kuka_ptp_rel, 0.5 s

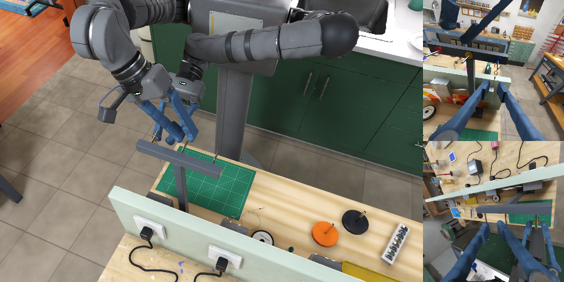R joints 114 7 -83 37 -96 118 7, 637 20 437, -2 53 -85, -10 -85 -52, 18. L joints 123 10 -108 114 -162 97 81, 589 -57 335, 92 -7 -39, -8 -100 0, 18. Camera 1018 183 957, -58 -16 -80, -29 96 2

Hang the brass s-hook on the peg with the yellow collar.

R: PTP_REL {A1 -0.03, A2 -0.22, A3 -0.05, A4 -0.36, A5 -0.01, A6 0.02, A7 -0.18}
L: PTP_REL {A1 0.34, A2 -0.39, A3 -0.95, A4 -1.27, A5 0.83, A6 -1.78, A7 0.71}
L: GRIP(14.9)
